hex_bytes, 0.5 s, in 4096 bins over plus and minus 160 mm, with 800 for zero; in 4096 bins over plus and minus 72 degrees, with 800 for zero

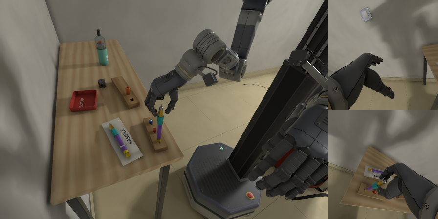R 16 367 409, -3 100 0, -98 -3 -19, 24, tips 15 27 124, 24 66 125, 6 66 125, -10 40 66, -21 39 60. L 213 280 182, -35 94 -2, 61 24 75, 96, tips 15 12 123, 21 -106 124, 4 -106 125, -13 -107 122, -28 -104 102. Base. Camera 1323, 5 66 75, 100 -7 0

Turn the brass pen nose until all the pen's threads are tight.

7FC8068007F982F199C0F8008008008008008008008008008008008008008008008048027FF800800800000800800800800800800800800800800800800800800800800800800
